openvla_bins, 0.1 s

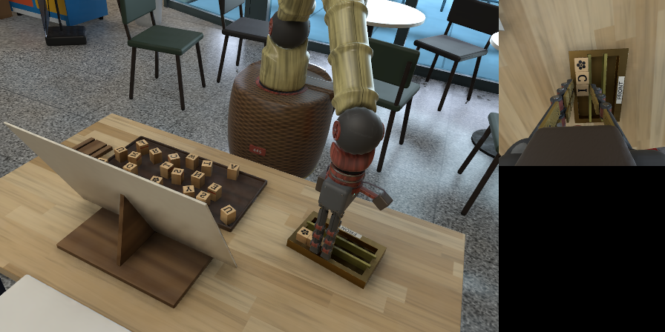R 165 161 853, -8 80 59, 58 -44 68, 34. Base. Camera 668, 7 -81 -59

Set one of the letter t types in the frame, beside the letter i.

128 126 127 128 128 128 66 128 128 128
